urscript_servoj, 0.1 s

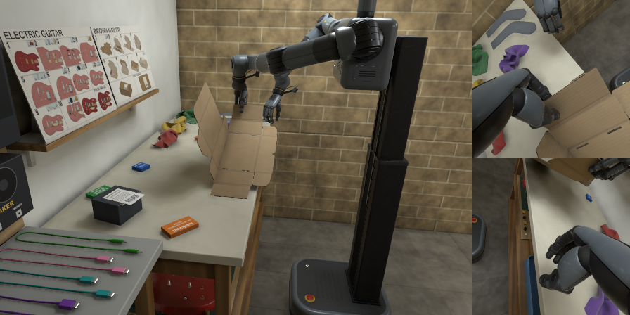R joints 50 100 -96 108 137 -23 -76, 375 -433 961, -8 -8 -99, 61 79 -11, 31, tips 17 23 124, 26 71 125, 6 71 124, -15 71 121. L joints 76 0 -73 59 77 -73 -19, 525 -182 1065, 0 42 -91, 0 91 42, 0, tips 17 -37 124, 24 -50 125, 6 -52 124, -13 -53 121. Torso joints 861. Base. Camera 333 1446 1465, 12 -92 -37, -99 -14 2
servoj([0.8784, 1.7388, -1.6758, 1.8797, 2.3929, -0.3976, -1.3193]) # right
rq_move(172) # right
set_thumb([0.017, 0.023, 0.124]) # right
set_index([0.026, 0.071, 0.125]) # right
set_middle([0.006, 0.071, 0.124]) # right
set_ring([-0.015, 0.071, 0.121]) # right
servoj([1.3327, -0.0022, -1.2762, 1.0257, 1.3369, -1.2657, -0.3265]) # left
rq_move(255) # left
set_thumb([0.017, -0.037, 0.124]) # left
set_index([0.024, -0.050, 0.125]) # left
set_middle([0.006, -0.052, 0.124]) # left
set_ring([-0.013, -0.053, 0.121]) # left
set_torso([0.861])
set_base([0.000, 0.000, 0.0000])

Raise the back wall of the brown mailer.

servoj([0.8791, 1.7372, -1.6761, 1.8785, 2.3921, -0.3982, -1.3179]) # right
rq_move(171) # right
servoj([1.3444, -0.0388, -1.3708, 0.9495, 1.4032, -1.1599, -0.3506]) # left
set_thumb([0.023, -0.064, 0.112]) # left
set_index([0.022, -0.029, 0.114]) # left
set_middle([0.006, -0.048, 0.122]) # left
set_ring([-0.013, -0.050, 0.120]) # left
set_base([0.000, 0.000, -0.0003])
